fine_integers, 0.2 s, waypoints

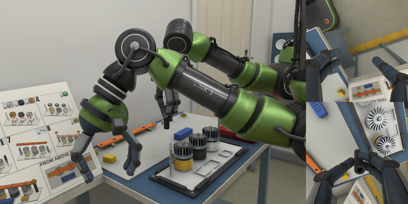R 469 115 156, 1 0 -100, -94 35 -1, 7, tips 0 -12 145, 12 12 146, -12 13 146. L 369 425 128, 0 -1 -100, 44 90 -1, 62, tips 0 40 145, 12 -39 146, -12 -39 146. Base. Camera 2 701 375, 64 -73 -24, -75 -66 -4
46946,11542,15618,-17828,25827,-90,686,0,-1190,14474,1151,1159,14584,-1152,1255,14617,36893,42534,12784,7069,30550,-134,6193,0,3973,14499,1151,-3931,14648,-1152,-3929,14641,0,0,0

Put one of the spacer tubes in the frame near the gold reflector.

42414,16465,16675,-18842,25137,-9,0,0,-588,14224,1151,705,14433,-1151,605,14368,36872,43035,12525,6832,30654,-20,6244,0,3999,14501,1152,-3968,14651,-1151,-4010,14643,-19,-45,0
